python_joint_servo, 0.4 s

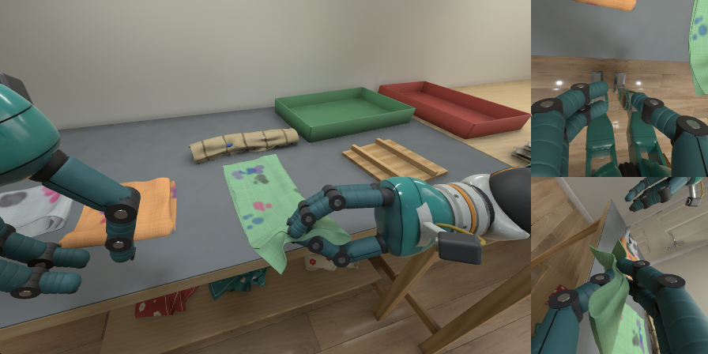R joints 41 70 -81 110 23 30 50, 337 -107 70, 24 96 -17, 45 5 89, 0, tips 0 -7 146, 12 5 148, -12 4 148. L joints 93 57 -95 128 -98 59 4, 328 90 109, 1 -18 -98, 5 -98 18, 24, tips 0 21 145, 12 -20 147, -12 -20 146. Torso joints 485. Base. Head -15 38. Camera 192 -22 274, 76 -20 -62, -26 -97 0
right.servo_j([0.719, 1.230, -1.422, 1.923, 0.402, 0.526, 0.864])
right.gripper.move(0.000)
right.move_thumb(0.000, -0.007, 0.146)
right.move_index(0.012, 0.005, 0.148)
right.move_middle(-0.012, 0.004, 0.148)
left.servo_j([1.628, 0.995, -1.652, 2.230, -1.703, 1.030, 0.061])
left.gripper.move(0.024)
left.move_thumb(0.000, 0.021, 0.145)
left.move_index(0.012, -0.020, 0.147)
left.move_middle(-0.012, -0.020, 0.146)
torso.move(0.485)
base.move(0.000, 0.000, 0.000)
head.move(-0.263, 0.663)

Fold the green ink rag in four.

right.servo_j([0.966, 1.282, -1.586, 1.957, 0.411, 0.495, 1.237])
right.move_thumb(0.000, 0.017, 0.132)
right.move_index(0.012, -0.016, 0.137)
right.move_middle(-0.012, -0.015, 0.138)
